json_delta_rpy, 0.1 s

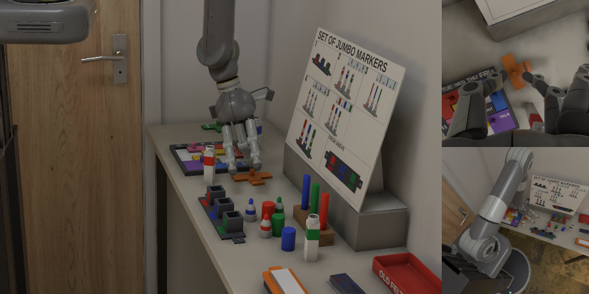R 548 42 60, 32 -12 -94, -22 -97 5, 28, tips 0 -27 176, 30 123 159, 0 24 178, -30 124 157. Base. Camera 328 -1582 691, 8 93 -35, 100 -8 3

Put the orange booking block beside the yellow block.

{"arm": {"position": {"x": 0.0, "y": 0.1, "z": -1.0}}}
